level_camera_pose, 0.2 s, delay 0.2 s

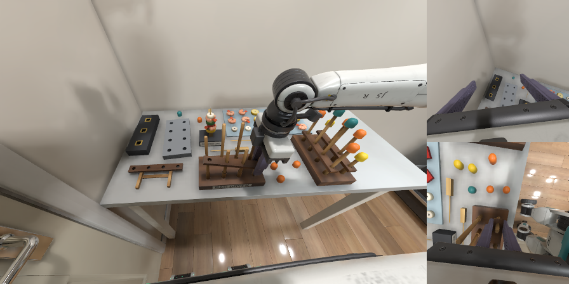R 137 385 248, -2 100 3, 5 3 -100, 25. L -216 -24 441, -30 82 49, 85 0 52, 128. Camera 460, 0 73 68, 100 0 0
R534596312498600503505503400025 L446494360470582549585500552128

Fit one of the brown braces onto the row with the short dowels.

R535596312502600503505502400000 L446494361470582549585500552128
